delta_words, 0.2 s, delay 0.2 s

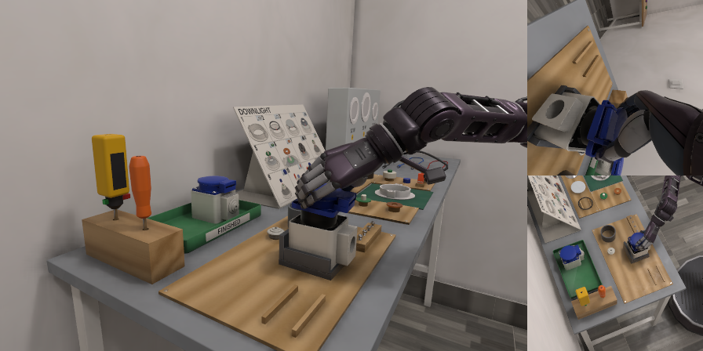R 101 164 536, -36 73 59, -83 4 -55, 63, tips 12 3 105, 13 79 105, 3 78 106, -9 79 102, -23 73 92. Base. Camera 283, 0 23 97, 100 0 0

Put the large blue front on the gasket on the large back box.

R right 1 down 3 near 3 tipaway 0 close 15t502529498i500485501m501491499r501496500l500501499 B500500500
